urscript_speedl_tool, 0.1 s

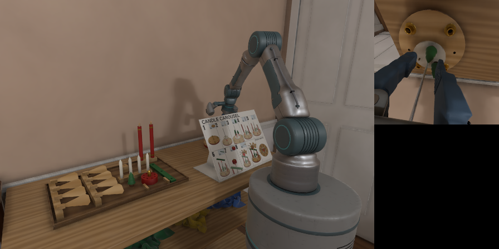R 227 368 1342, -11 94 31, -93 1 -37, 44. Base. Camera 507, 0 25 97, 100 0 0

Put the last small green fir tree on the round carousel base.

speedl(in_tool([0.027, 0.154, -0.136, -0.10, 0.28, -0.29]), a=5)
rq_move(130)
set_base([0.000, 0.000, 0.00])
